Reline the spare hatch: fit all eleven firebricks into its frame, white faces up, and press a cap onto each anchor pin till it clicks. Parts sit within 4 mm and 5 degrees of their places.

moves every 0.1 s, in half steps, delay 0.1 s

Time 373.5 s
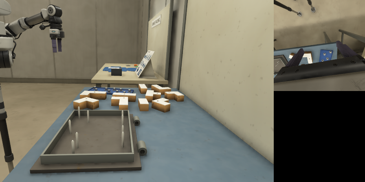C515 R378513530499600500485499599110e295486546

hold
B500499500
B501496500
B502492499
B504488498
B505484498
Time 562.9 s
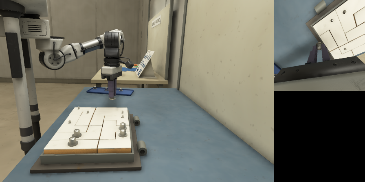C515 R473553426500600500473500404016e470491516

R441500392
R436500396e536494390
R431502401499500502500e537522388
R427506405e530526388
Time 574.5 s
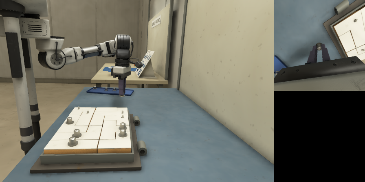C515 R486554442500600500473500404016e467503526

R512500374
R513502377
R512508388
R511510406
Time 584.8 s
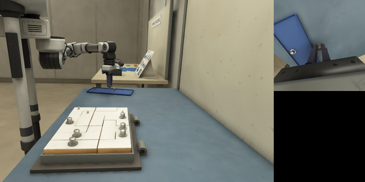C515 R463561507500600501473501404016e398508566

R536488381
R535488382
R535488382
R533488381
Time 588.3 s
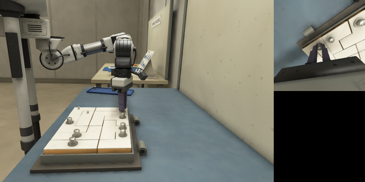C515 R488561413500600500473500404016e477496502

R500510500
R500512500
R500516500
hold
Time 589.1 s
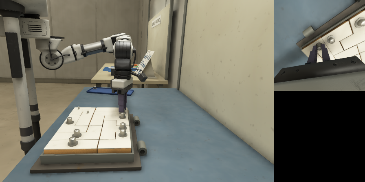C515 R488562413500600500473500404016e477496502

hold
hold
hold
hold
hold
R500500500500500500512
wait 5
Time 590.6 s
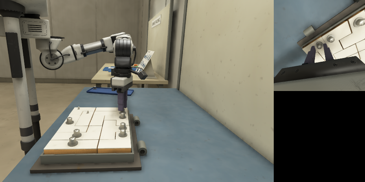C515 R488557415500600500473500404028e476493505

R482486602
R479494616
R478498618
R477502617
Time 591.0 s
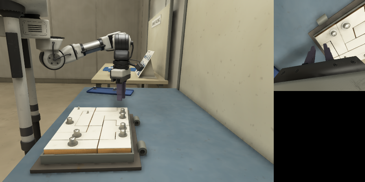C515 R485555435501600500473500404028e464493527

R478502618
R478504618
R478504618e404526587
R478506618e397528580
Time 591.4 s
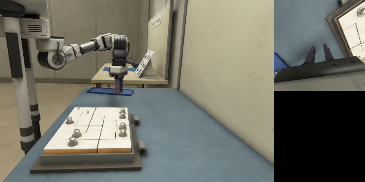C515 R480556460501600500473500404028e445497547

R478508618
R478508618
R479510616
R479512616
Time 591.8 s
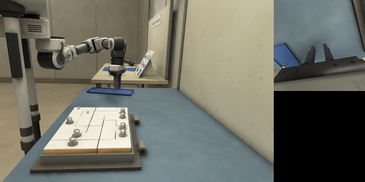C515 R476557485500600500473500404028e421502561

R478512618
R478512618
R479516616e402532512
R479518616
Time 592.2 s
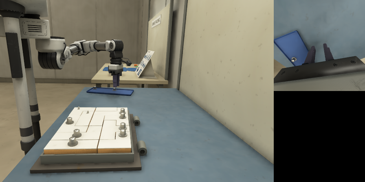C515 R471560510500600500473500404028e398508566

R479518616
R479518616
R480518607
R483516593
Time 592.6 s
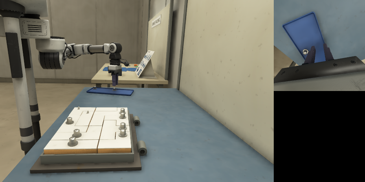C515 R467564534500600499473499404028e381513565

R487514573
R490510552
R494506531
R497502514
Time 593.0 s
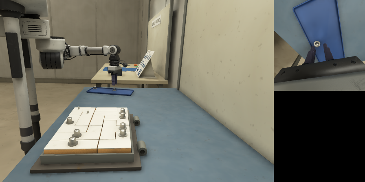C515 R464566549500600499473499404028e376514564

hold
hold
hold
hold
R503516499
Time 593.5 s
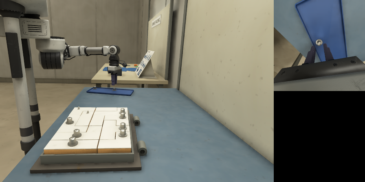C515 R464566549500600500473500404028e375514564

R503532499
R503536499
R502530501500502500472
R500520500
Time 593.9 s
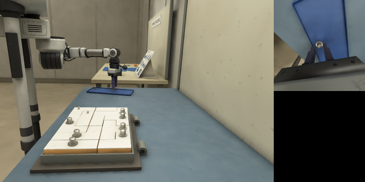C515 R465572549500600500473500404028e376517565

R500512500e497514501
hold
hold
hold
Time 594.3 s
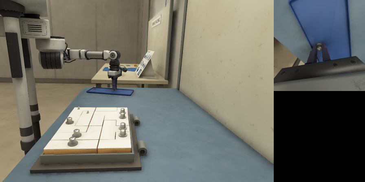C515 R465574549500600500472500404016e376519565

hold
hold
R500478500
R501456494
R507450463
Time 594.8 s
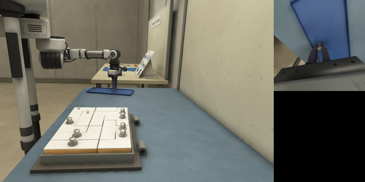C515 R465569548500600500472500404016e376517565

R514458425
R518472396500500500500
R519482383
R517486377
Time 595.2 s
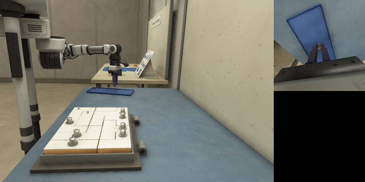C515 R468564529500600501472501404016e386511566

R515486378
R511488376
R508488374
R502486376e602480485
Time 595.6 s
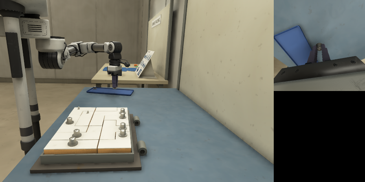C515 R470561503500600501472501404016e405506565

R500486376
R498488375
R496488375
R491486376
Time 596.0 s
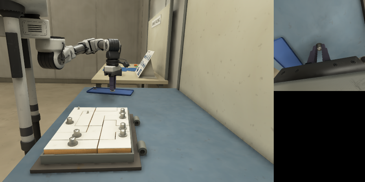C515 R469558477500600501472501404016e429500557

R486486376
R483488377
R481488377
R478490378
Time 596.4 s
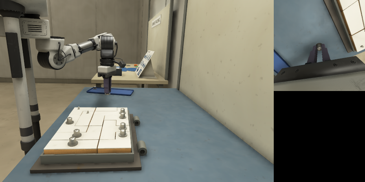C515 R466556451500600501472501404016e452492540

R475492379
R473494380e585496383
R469498382e583524382
R471506395e565522390
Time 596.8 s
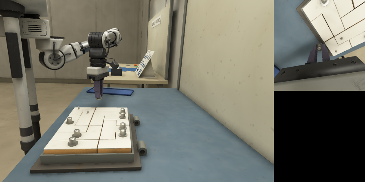C515 R460554426500600501472501404016e470490515

R473512412
R478512436
R486508456
R494504478
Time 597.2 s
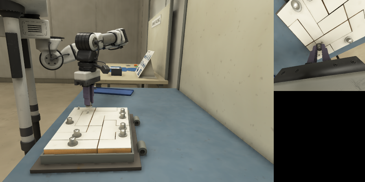C515 R455557410501600500472500404016e477490498

hold
R500500500499500502500
hold
hold
